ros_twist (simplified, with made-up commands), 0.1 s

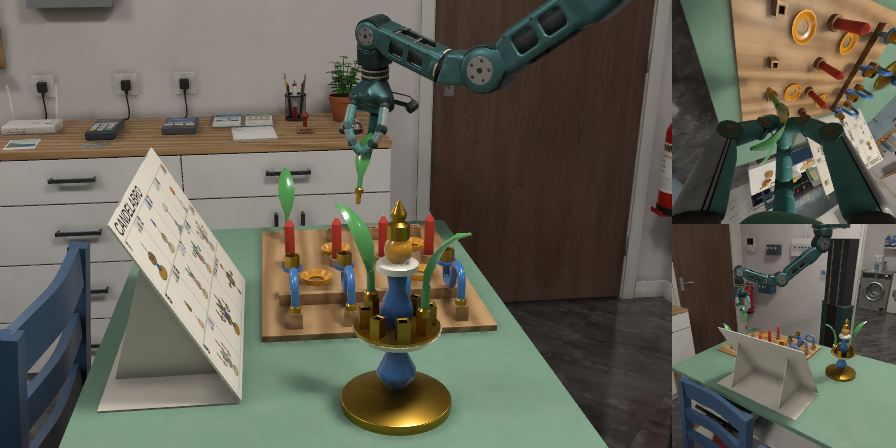R 598 -84 195, 3 50 -87, -4 87 50, 2, tips 0 -14 152, 7 4 150, -5 3 150. Base. Camera 107 1418 571, 33 -89 -32, -94 -34 -1

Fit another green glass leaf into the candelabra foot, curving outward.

twist: {linear: {x: 0.060, y: -0.015, z: 0.033}, angular: {x: 0.04, y: -0.07, z: -0.67}}
gripper: {position: 0.017}
thumb: {thumb_x: 0.000, thumb_y: 0.000, thumb_z: 0.000}
index: {index_x: 0.000, index_y: 0.000, index_z: 0.000}
middle: {middle_x: 0.000, middle_y: 0.000, middle_z: 0.000}
cmd_vel: {linear: {x: 0.000, y: 0.000}, angular: {z: 0.00}}
